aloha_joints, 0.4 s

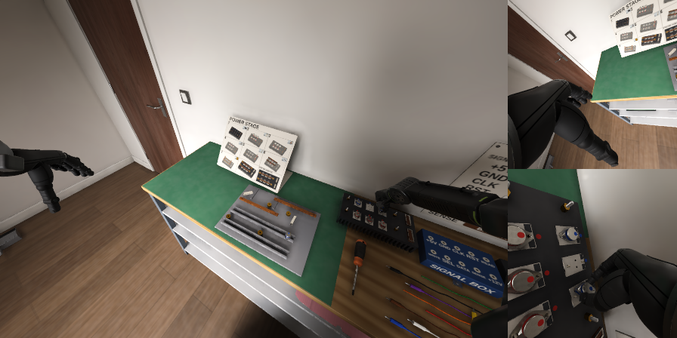R joints 85 70 -122 67 70 -31 19, 498 -606 73, -20 -32 -93, 98 -14 -16, 7, tips 13 26 104, 13 54 106, 5 37 53, -8 34 48, -18 34 44. L joints 155 85 -128 127 86 -80 42, 425 331 403, 0 0 -100, -100 0 0, 81, tips 13 10 103, 18 -89 104, 3 -90 105, -11 -90 102, -24 -88 86. Torso joints 835. Base. Camera 137 -12 662, 75 -10 -65, -13 -99 0
[2.706, 1.475, -2.240, 2.216, 1.497, -1.399, 0.732, 1.00, 0.013, 0.010, 0.103, 0.018, -0.089, 0.104, 0.003, -0.090, 0.105, -0.011, -0.090, 0.102, -0.024, -0.088, 0.086, 1.481, 1.224, -2.128, 1.173, 1.230, -0.540, 0.330, 0.09, 0.013, 0.026, 0.104, 0.013, 0.054, 0.106, 0.005, 0.037, 0.053, -0.008, 0.034, 0.048, -0.018, 0.034, 0.044, 0.835, 0.000, 0.000, 0.000]

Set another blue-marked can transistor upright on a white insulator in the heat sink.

[2.705, 1.475, -2.240, 2.216, 1.497, -1.399, 0.732, 1.00, 0.013, 0.010, 0.103, 0.018, -0.089, 0.104, 0.003, -0.090, 0.105, -0.011, -0.090, 0.102, -0.024, -0.088, 0.086, 1.366, 1.281, -1.988, 1.085, 1.829, -0.417, -0.363, 0.00, 0.014, 0.030, 0.103, 0.014, 0.048, 0.104, 0.005, 0.038, 0.055, -0.009, 0.035, 0.049, -0.018, 0.034, 0.044, 0.835, 0.000, 0.000, 0.000]
